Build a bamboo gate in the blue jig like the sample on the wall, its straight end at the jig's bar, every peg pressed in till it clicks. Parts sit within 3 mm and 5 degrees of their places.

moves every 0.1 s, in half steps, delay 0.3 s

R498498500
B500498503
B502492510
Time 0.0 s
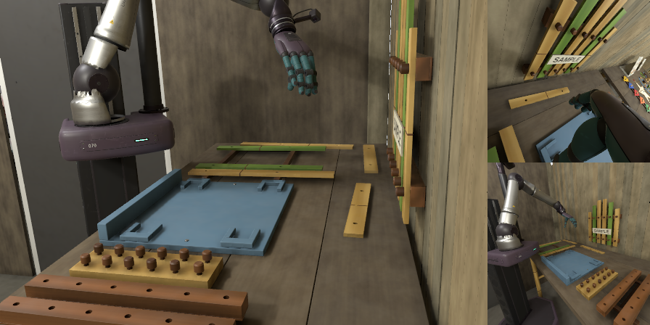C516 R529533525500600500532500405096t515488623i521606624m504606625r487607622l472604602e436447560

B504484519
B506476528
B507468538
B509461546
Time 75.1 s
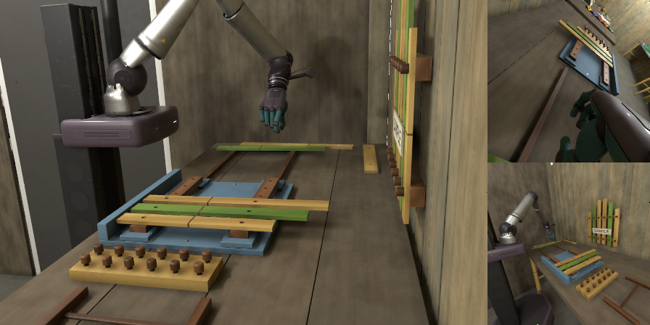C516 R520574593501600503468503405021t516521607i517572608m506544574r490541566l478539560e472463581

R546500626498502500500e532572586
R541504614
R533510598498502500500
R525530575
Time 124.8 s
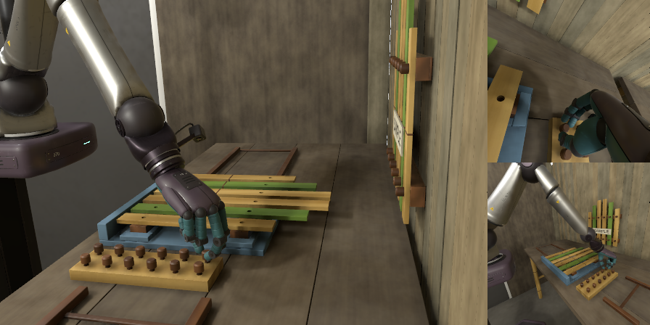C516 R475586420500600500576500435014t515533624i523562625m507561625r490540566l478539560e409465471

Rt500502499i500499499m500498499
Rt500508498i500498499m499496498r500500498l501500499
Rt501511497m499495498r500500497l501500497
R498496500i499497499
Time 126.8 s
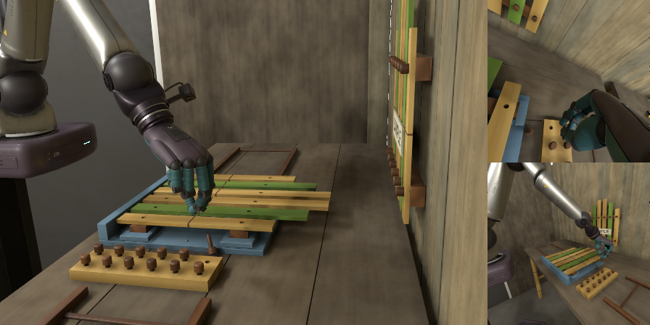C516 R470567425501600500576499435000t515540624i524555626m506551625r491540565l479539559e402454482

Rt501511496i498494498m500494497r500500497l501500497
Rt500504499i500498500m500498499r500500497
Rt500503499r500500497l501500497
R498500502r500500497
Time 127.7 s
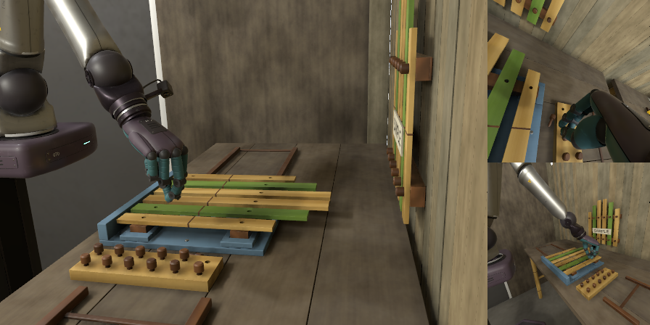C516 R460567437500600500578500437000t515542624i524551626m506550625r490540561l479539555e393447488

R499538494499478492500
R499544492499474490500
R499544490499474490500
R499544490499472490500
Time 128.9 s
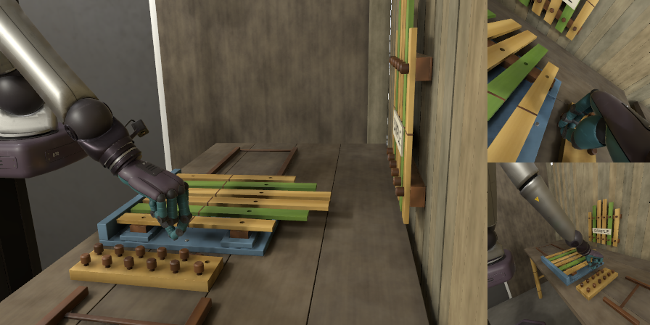C516 R460583434510600501593491464000t515542624i524551626m506550625r490541561l479540555e375466452

R500528500
R502522500
R506514501
R510506499
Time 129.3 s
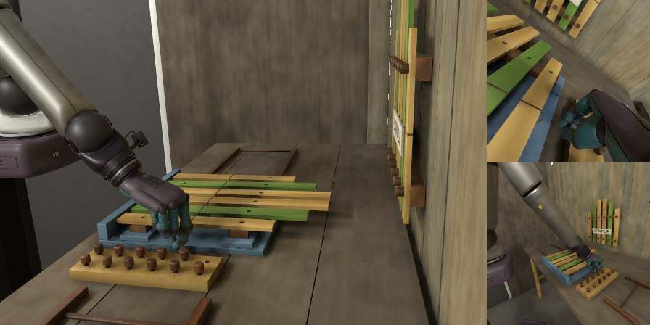C516 R460588434511599501593490465000t515542624i524551626m506550625r490541561l479540555e375470449

R512500499
R512498497
R512498497
R517498496
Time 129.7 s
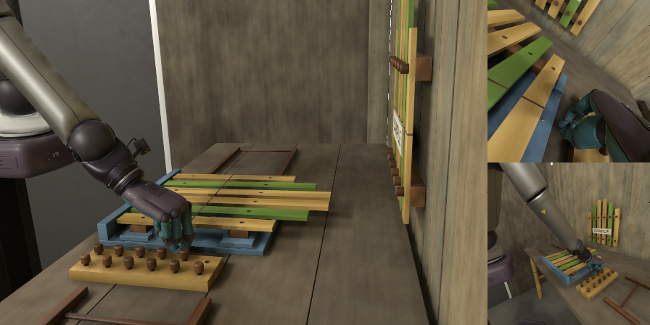C516 R461591434511599501593491465000t515542624i524551626m506550625r490541561l479540555e377472447

R521500496
R525498495
R527498493
R529498493
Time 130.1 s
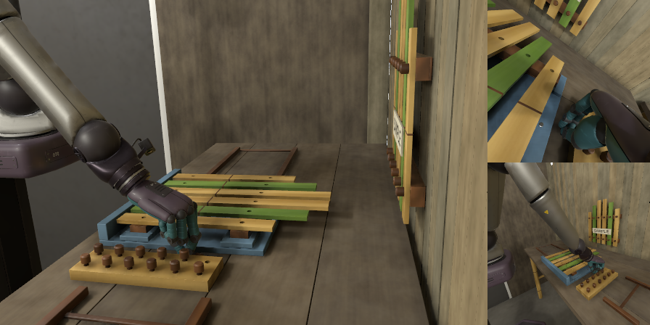C516 R464592433511599501593491465000t515542624i524551626m506550625r490541561l479540555e379473447

R529498493
R529498493
R529498493
R529498493
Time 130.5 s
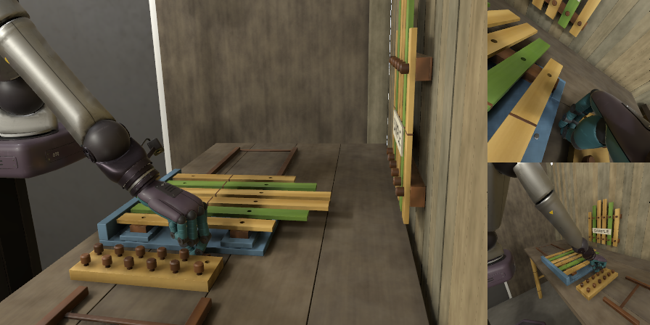C516 R469592432511599501593491465000t515542624i524551626m506550625r490541561l479540555e383473447

R529498493
R529500493
R529500493
R527500493
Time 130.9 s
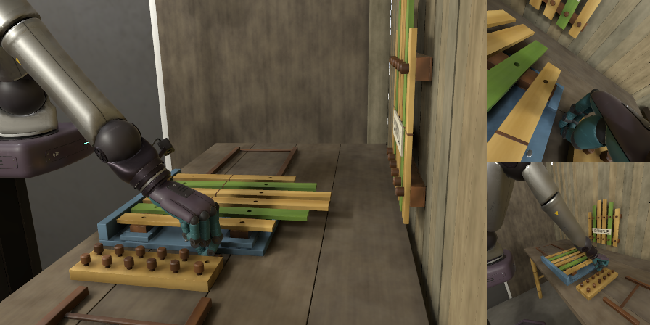C516 R474592430511599501593491465000t515542624i524551626m506550625r490541561l479540555e387474448

R525498493t500505498i499498499m500498499
R521498494t501509497i499496498m500496498
R517498494t501511497r500501498l500500498
R512496497t501510497i499496498m499495498r500500497
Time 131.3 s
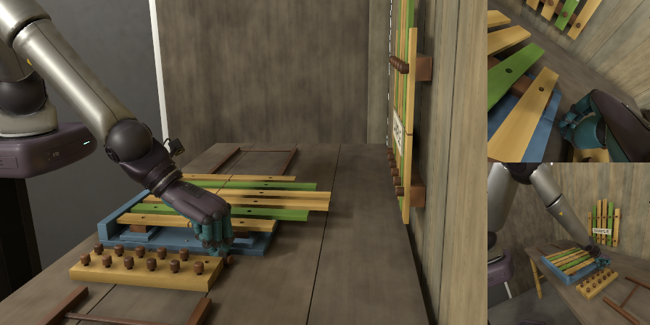C516 R479592429511599501593490465000t515542624i524550625m506550625r490541561l479540555e391476449

R508492497t501511496i498495498r500501497
R504486500t500507497i498496499m499496498r499501498l500501499
R498482502t500508497m500496498
R496478502t501509496i499495498m500495497
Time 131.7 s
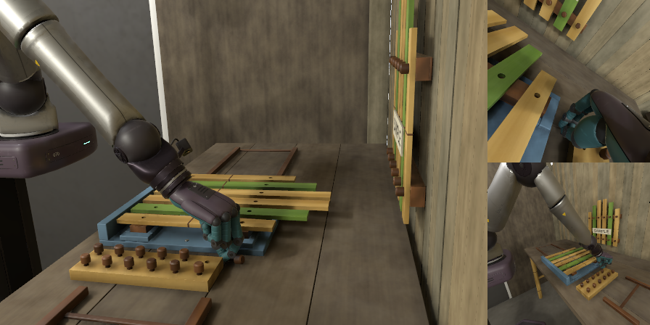C516 R482591428511599501593491465000t516544624i524551625m507550625r490542559l479540553e393477449

R496476500500502500500t501511496i499494497l500500499
R496472496500508502500r500500499l500500499
R497466492499514506500t501509497i498495498r500501498l500501499
R499456488499518508500t500502500i499499500m500499500
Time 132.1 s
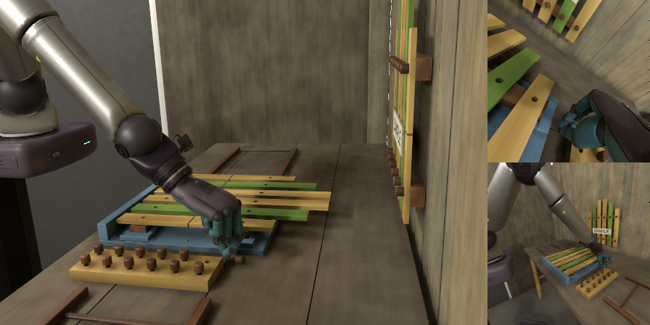C516 R482589428511599501593491465000t515543624i523551626m506550625r490543557l478541552e393475450

R500448482499522510500t500501499m499499500r500500501l501500501
R500444480501524512500r500499503l501499502
R500444480501526512500m499499499r500498504l501498503
R500452484501522510500
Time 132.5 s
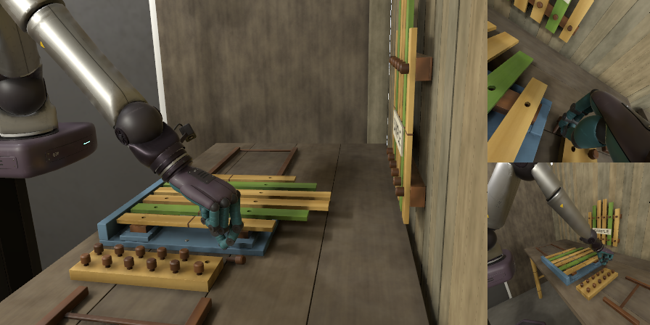C516 R482584426508600501591493459000t516543624i524551625m507550625r490543556l478542551e396469456

R501462488499516506500
R499478492500510504500l500500501
R498488496
Rt500504499m501498499
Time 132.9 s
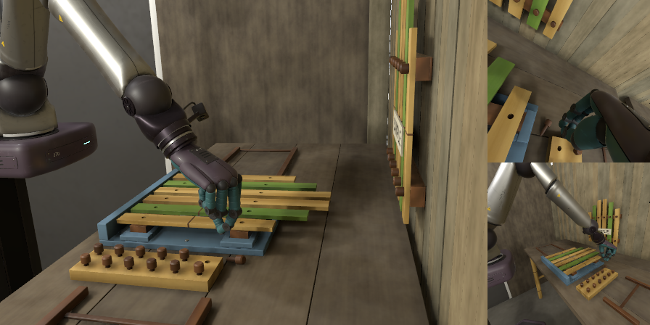C516 R482575423502600500585499447000t515542624i524551625m505550625r490541560l479540554e404462470

hold
hold
hold
Rt501503499m499499500 B501498500
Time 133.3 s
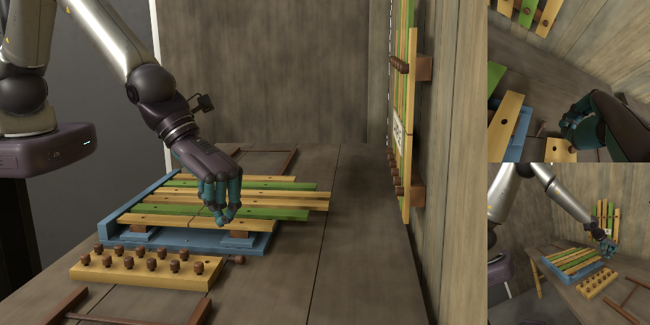C516 R482573422500600500582500443000t515542624i524551625m505550625r490541560l478540555e406461474

B505491500
B511480500
B518468501
B523458501
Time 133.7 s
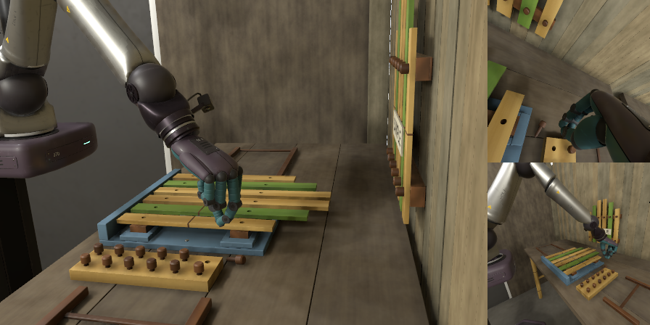C516 R482572421500600500582500443000t516542624i524551626m506550625r490541560l478540555e406461474

B527452501
Rm500498499 B529448500
B530447500
B528450501
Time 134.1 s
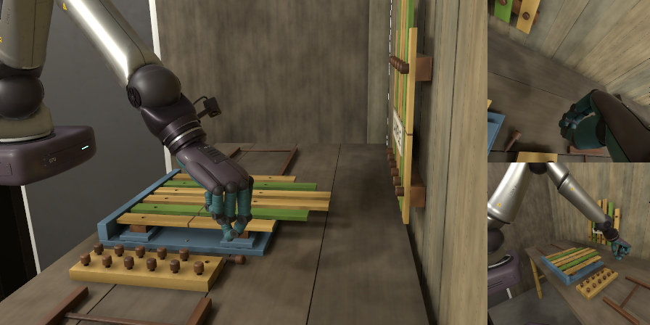C516 R487573405500600500582500443000t516542624i524551626m506550625r490541560l478540555e410461460

B525455501
B521462501
B516472500
B509484500
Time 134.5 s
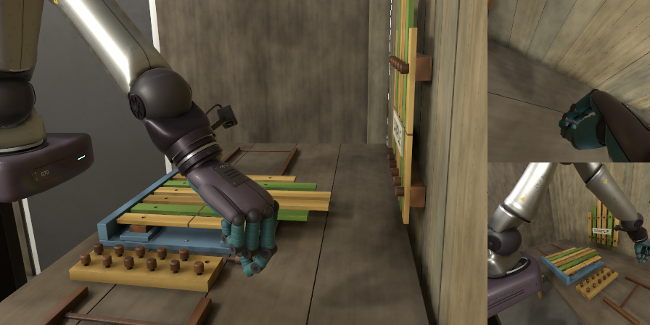C516 R494573379500600500582500443000t516542624i524551626m506550625r490541560l478540555e417461434

hold
hold
hold
hold
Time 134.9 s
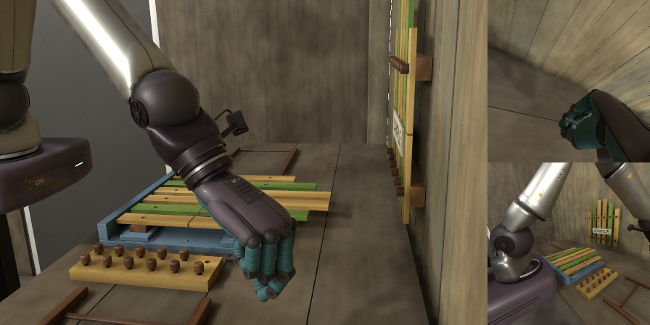C516 R497573367500600500583500444000t516542624i524551626m506550625r490541560l478540555e420460420

hold
hold
hold
hold
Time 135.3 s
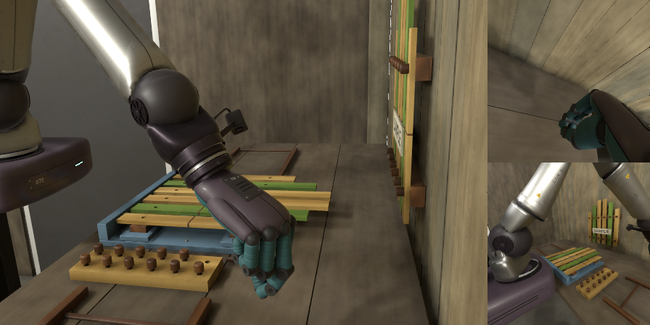C516 R497573368500600500583500444000t516542624i524551626m506550625r490541560l478540555e420461420

Rt500494501i501509502m500495495r500500501
Rt500480503i500526504m499488480r500500502l501500501
Rt499461502i496542501m499489463r500499503l501500502
Rt499456499i493542497m500497460r500498503l500500502
Rt500466497m501504472r500499503
Ri494515496m501504488l500500502
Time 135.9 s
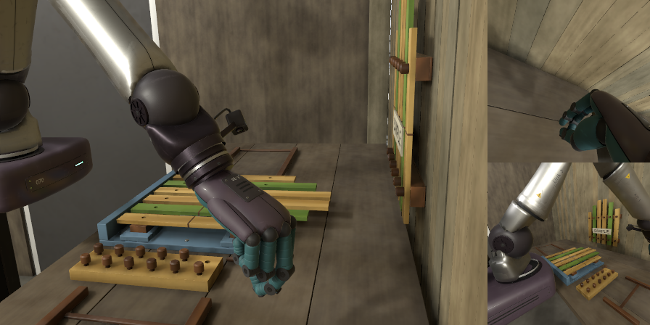C516 R497573368500600500583500444001t516536625i525561628m505544619r490541561l478540555e420461420

Rt500491498r500500502
Ri498503499m501502497r500500502
Rl500499501
R498496502t500512501i500493502
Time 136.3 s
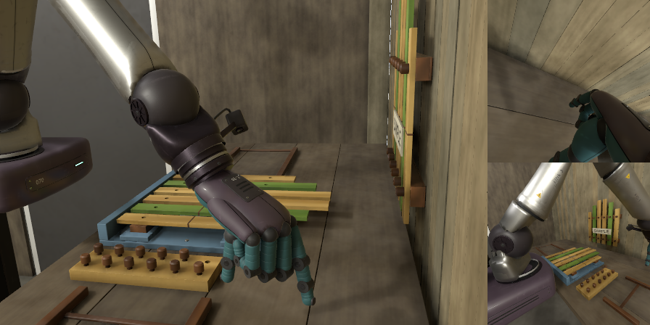C516 R497573368500600500583500444062t515494625i518601625m505541578r490540564l478540557e420461420

R498486504500498500500t500511501i500489501
R497478508502494498500t500514500i500489501l501500501
R496480516506486497500t500511500i500488500
R493490525511478495500t500513500i500488500
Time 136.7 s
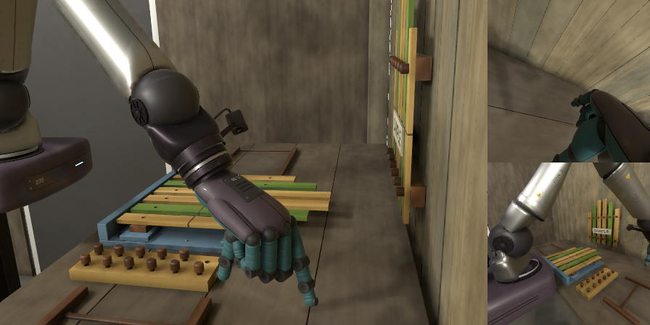C516 R497573368500600500583500444071t515488623i515605624m506543574r490540566l478540559e420461420

R491496539515468492500t500514500i500488500
R490498551519456490500t500512500i500488500
R488498565527444489500t500510500i500488500
R487496573531436490500t500509500i500489500
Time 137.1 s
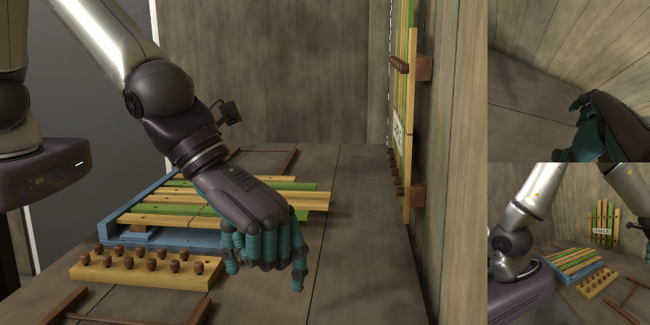C516 R496570371501600503586501449043t515507624i515588625m507544574r490540566l479539560e415460417

R489494579535432492500t500502500i500496500m500500499r500501499l500500499
R489494581537430494500t500498500i500499500m499500500l500499500
R490496583538428498500t500499500i500498500
R490500583538428502500t500506499i500492499m500500499r500500499l500500499
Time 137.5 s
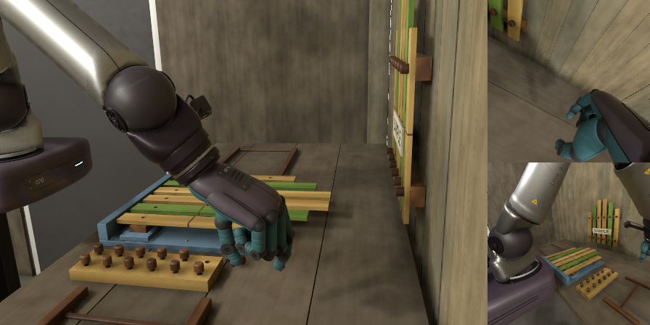C516 R495571381503598517597501476022t515521624i515573625m507544574r490540566l479539560e401465402

R490500585538428506500t500501500i500499500m500500501r500500501l500501500
R492502588537428510500t500505499i500495499m500500499r500499500
R494502590534428516500t500500501i500502500m500500501r500500501l500500501
R494502588532430518500t500501500
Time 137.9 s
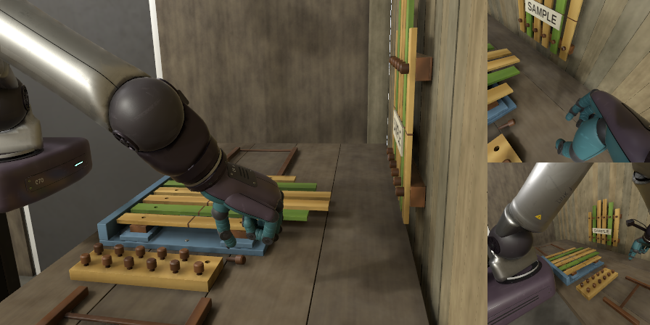C516 R493570394495594534599501512021t515521624i515571626m506544574r490541566l479539560e397477391

R494502582528434519500
R493506574522442519500
R494520566518450518500
R496538554514460516500
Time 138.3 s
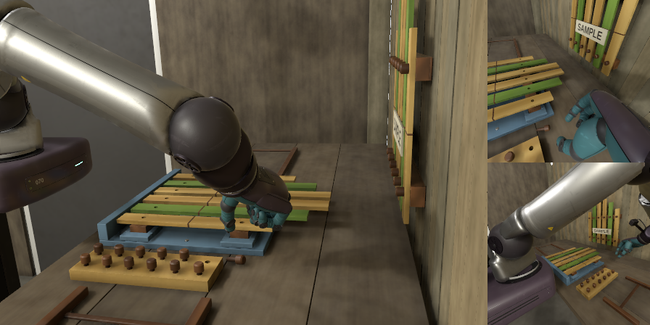C516 R491570408473584546586500551016t515525624i516567625m506543574r490540566l478539560e409490388

R496560536509472511500
R497572522505484507500
R497570510
R498558504
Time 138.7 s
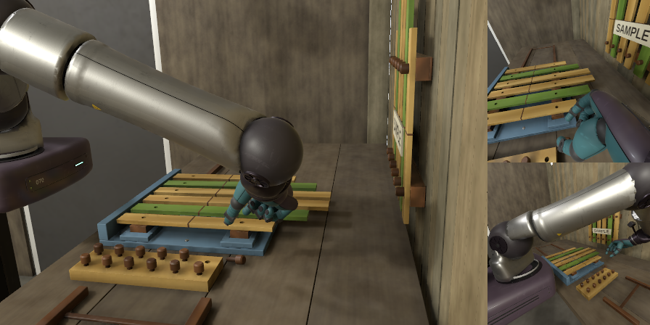C516 R490572421447573543563500578016t515525624i516569625m506543574r490540566l478539560e423500391

R498538502
R498522500
hold
R500504502
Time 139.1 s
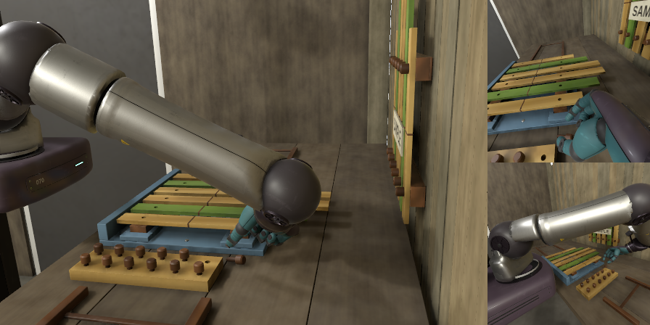C516 R489584424442571541557499582016t515525624i516569625m506543574r490540566l478539560e429509392

hold
hold
hold
R498508500500498500500
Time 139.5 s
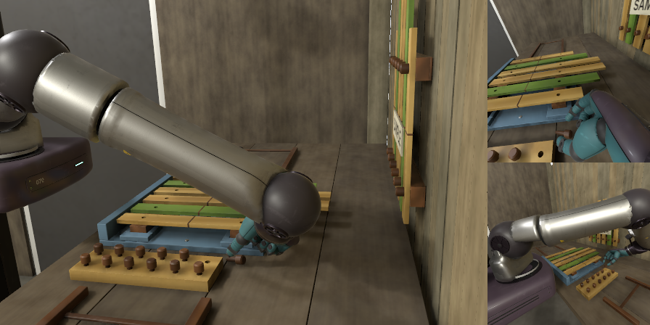C516 R489587424442571540557500582016t515525624i516569625m506543574r490540566l478539560e429510392

R500516500500496500500t500505499i500496499m500500499r500500499l501500499
R500524500t500502500i500498500m500501500r500500499l501500500
R502526502500496500500t500503500i500497500m500500499l500500499
R500522502t501507499i501494499m500500497r500500497l500500498
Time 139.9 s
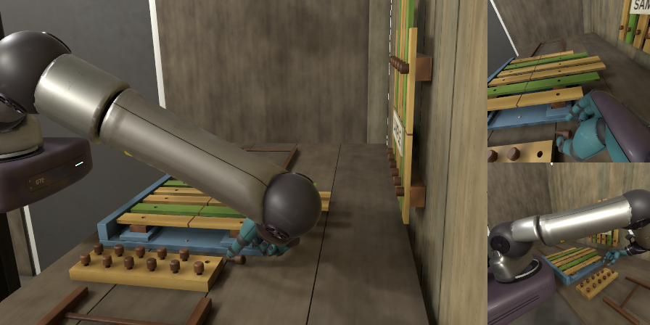C516 R489588424442571540557500582016t515525624i516569625m506543574r490540566l478539560e430511392

R500516502t500501500i500499500m500499500r500500501l500499500
Rt500497501i499502501m500500501r500500501l500500501
Rt499495501
hold
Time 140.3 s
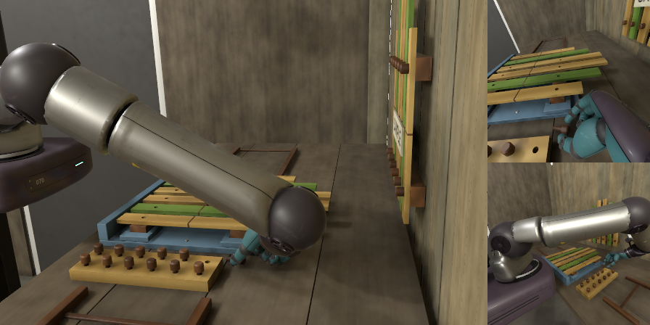C516 R490592424441571539555500584008t516531623i516564624m506544572r490540564l479539558e432514393

hold
Rt500506500i500494500
Rt500506500
Ri501493500
Rt500505500i501493500
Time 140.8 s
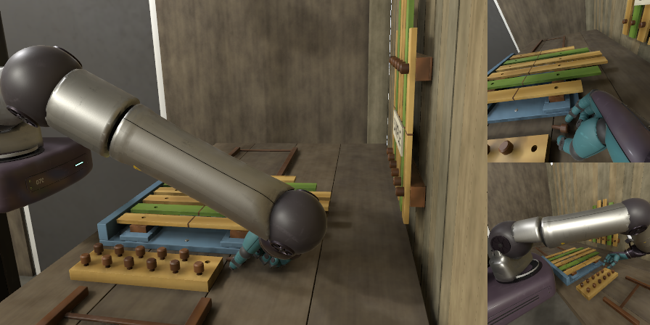C516 R490592424441571539555500584014t515526624i515567626m506543574r490540566l478539560e432515394

Rt500504500i501493500
Rt500501500i500496499
Rt500506498i501492497m500500499r500500499l501500499
Rt501511496i502488495m500500497r500500497l501500497
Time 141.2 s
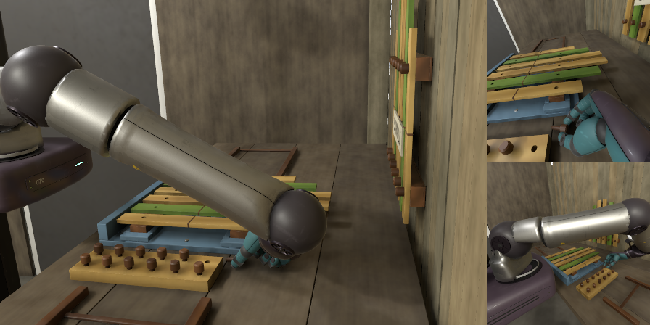C516 R490592424441571539555500584005t515532625i516560626m506544574r490540566l478539560e432515394

Rt501514495i502488495
R498494500t501515495i502487495m500500497r500500497l501500497
R498488500m500500497r500500497l501500497
R498482502m500500497
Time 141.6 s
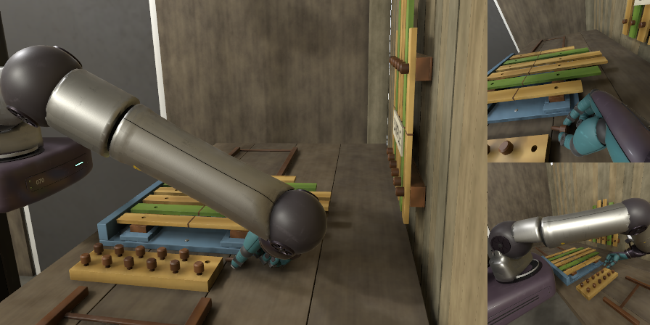C516 R490592424441571539555500584004t515532625i516558626m506544573r490540565l479539559e432515394

R498480502t502513496m500500497r500500497l500500498
R498478502m500500497r500500497l500500498
R498474500
R498464500m500500497r500501498l500501498
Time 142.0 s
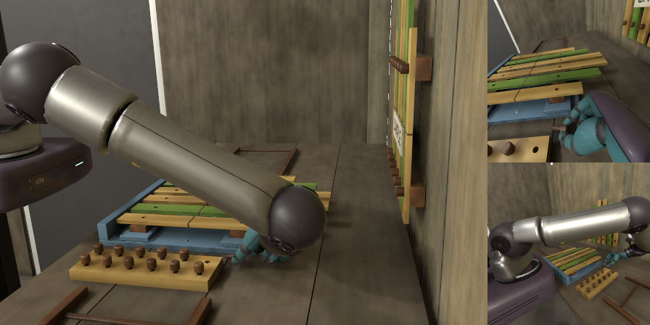C516 R490591424441571539555500584003t515533624i516558625m506544569r490540561l479539555e432514393

R498454502
R498438502
R498426502m500501498r499501499l500501499
R498416502
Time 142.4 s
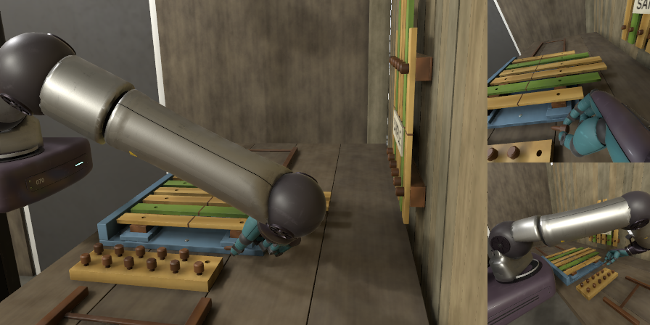C516 R490587424441571539555500584003t515533624i516558625m507544566r490540558l479540553e431511393

R498414500498504498500
R494420499495510493500m500500499r500501499l500501499
R490432499489518487500e441430489
R486454500484524480500
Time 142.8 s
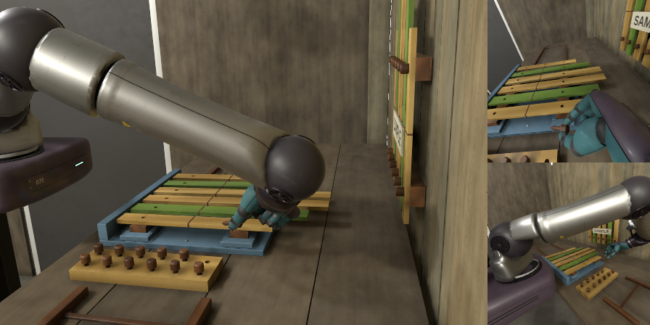C516 R489576424441571539555499584004t515533624i516558625m507545563r490541557l478541551e429504393

R482474498481530476500
R478486499473536471500
R476492499467544468500
R472494501460550467500
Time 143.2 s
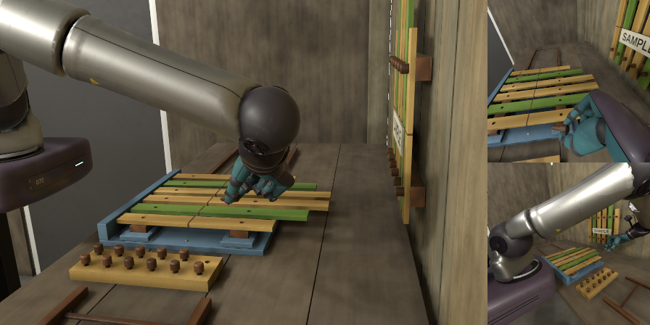C516 R489564424451578540563500577004t515533624i516558625m507545563r490542556l478542551e420492392

R470496500456554467500
R470496500451554470500
R471496503447556472500
R473498505444556477500
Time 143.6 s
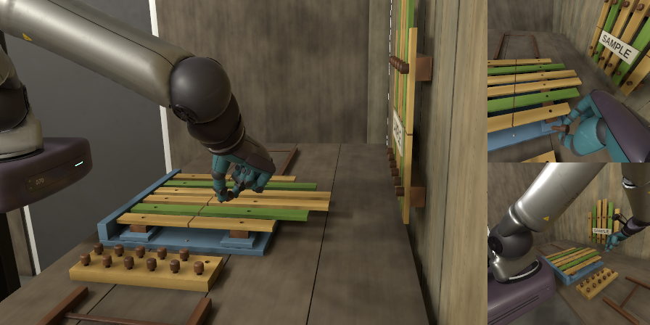C516 R486563423472590534578500562004t515533624i516558625m507545563r490542556l478542551e403477393

R475500505446554482500
R481500504455544487500
R488498503465532492500
R490496501474524495500
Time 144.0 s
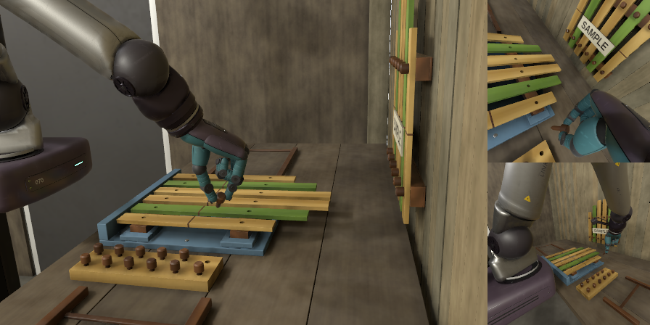C516 R482563422496600507595501530004t515533624i516558625m507545563r490542556l478542551e391458407

R492496501478520497500
R492498501480518498500
R494498501480518498500
R492498501480516500500
